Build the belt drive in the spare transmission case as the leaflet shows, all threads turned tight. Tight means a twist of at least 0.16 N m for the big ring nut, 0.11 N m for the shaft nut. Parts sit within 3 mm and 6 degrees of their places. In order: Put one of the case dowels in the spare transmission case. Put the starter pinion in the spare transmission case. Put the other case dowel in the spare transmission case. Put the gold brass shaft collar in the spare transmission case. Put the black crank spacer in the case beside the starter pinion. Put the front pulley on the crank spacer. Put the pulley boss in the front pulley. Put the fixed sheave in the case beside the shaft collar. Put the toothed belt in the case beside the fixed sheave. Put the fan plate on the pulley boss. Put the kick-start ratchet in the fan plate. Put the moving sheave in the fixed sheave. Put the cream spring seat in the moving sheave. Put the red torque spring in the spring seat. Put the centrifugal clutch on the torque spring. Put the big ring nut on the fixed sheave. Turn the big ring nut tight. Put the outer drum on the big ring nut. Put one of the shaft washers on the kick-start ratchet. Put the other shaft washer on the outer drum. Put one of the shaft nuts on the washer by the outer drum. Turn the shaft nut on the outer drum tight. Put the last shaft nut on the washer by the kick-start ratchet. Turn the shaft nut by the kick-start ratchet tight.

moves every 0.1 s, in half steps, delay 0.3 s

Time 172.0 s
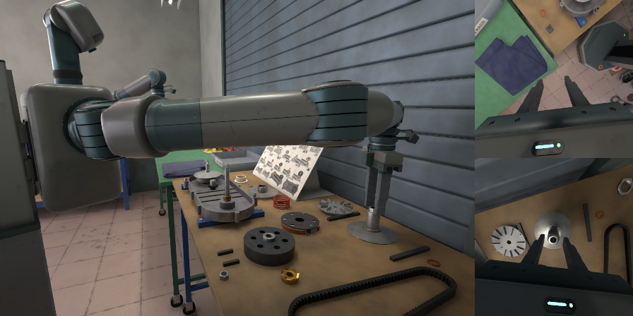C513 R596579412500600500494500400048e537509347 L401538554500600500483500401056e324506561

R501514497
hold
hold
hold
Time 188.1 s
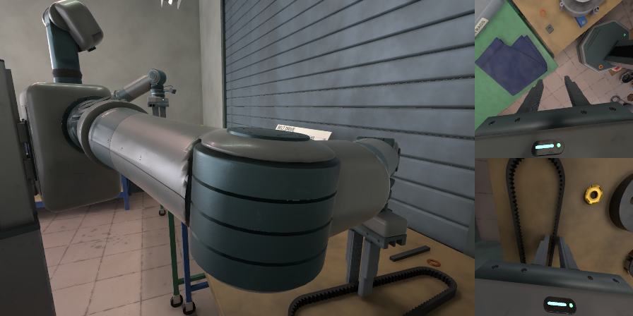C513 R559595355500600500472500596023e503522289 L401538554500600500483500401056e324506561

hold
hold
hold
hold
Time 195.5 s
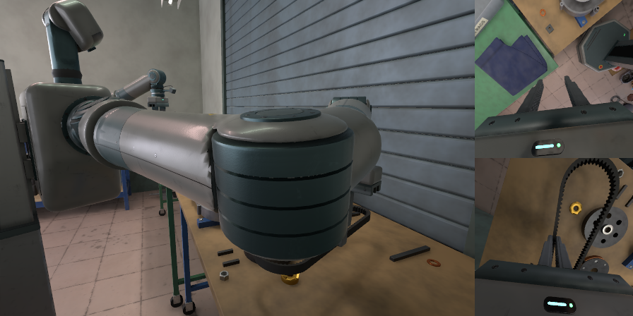C513 R551575369500600500432500573008e507519293 L401538554500600500483500401056e324506561

R433446609501462502500e565432591
R433446609501462502500e563426600
R433446609501462502500e559422604
R431446610501462502500
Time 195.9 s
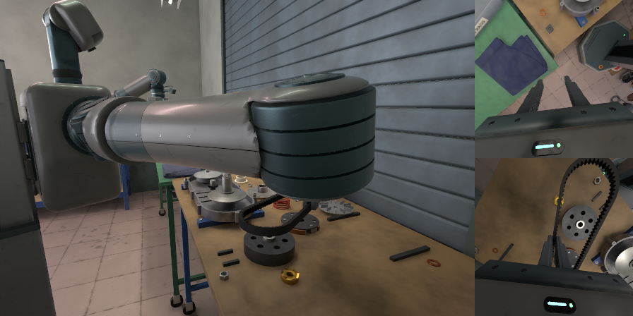C513 R540563387501600499417501556008e516512302 L401538554500600500483500401056e324506561

R431446610501462502500
R431446610501462502500
R433446609501462502500e536424632
R433446609501462502500e528424638
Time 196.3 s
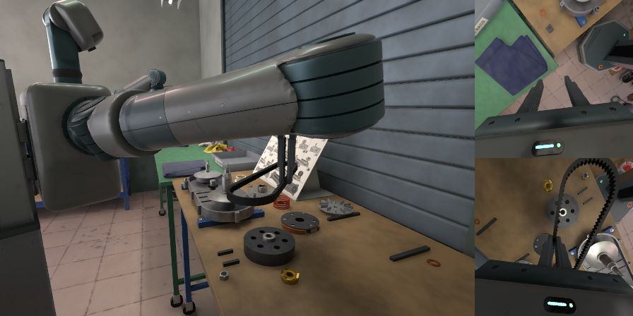C513 R530555403501600499408501539008e525500318 L401538554500600500483500401056e324506561

R433446609503462501500e519428638
R433446609503460501500e512434643
R433446609503462501500e504438645
R433446609501462502500e497440645
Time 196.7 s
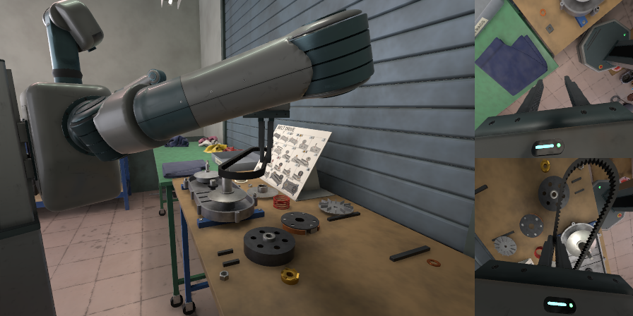C513 R519545423500600499401501517008e531488338 L401538554500600500483500401056e324506561

R433446609501462502500e489446647
R433446609501462502500e482450647
R431448610503462501500e475458647
R431464610503458501500e472470646
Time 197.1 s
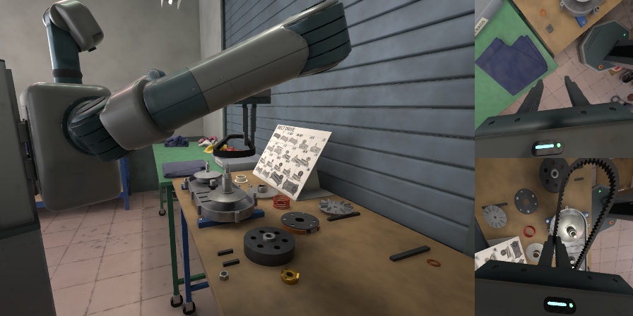C513 R506534445500600499400500491008e532477359 L401538554500600500483500401056e324506561

R434490606503456501500e472486642
R447540582501468502500
R465588554
R483624527
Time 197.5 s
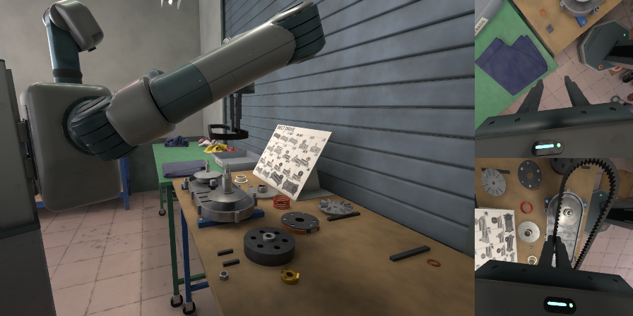C513 R496527462500600500404500470008e528469382 L401538554500600500483500401056e324506561

R495638508
R499640498e518572533
R499636494e514570534
R497618495
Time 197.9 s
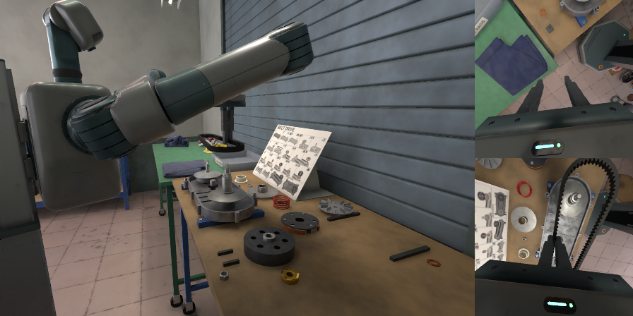C513 R489541474500600500410500457008e528473396 L401538554500600500484500401056e324505561

R498596497
R500566496
R500544496
R500526496
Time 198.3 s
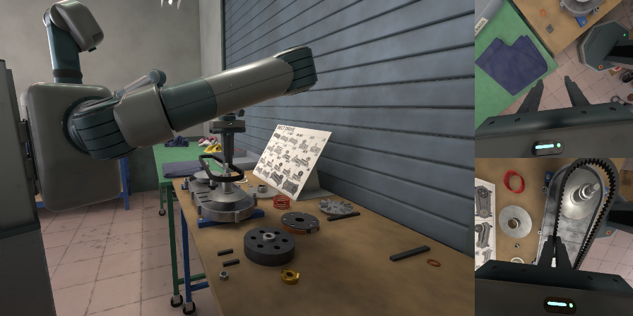C513 R488563474500600500410500457008e531484399 L401538554500600500483500401056e324506561

R501516497
hold
hold
hold
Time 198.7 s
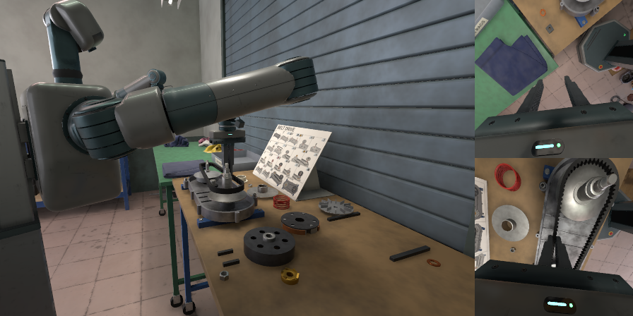C513 R489571474500600500410500457008e532490400 L401538554500600500483500401056e324506561

hold
R498506497
R498512497
R498512497
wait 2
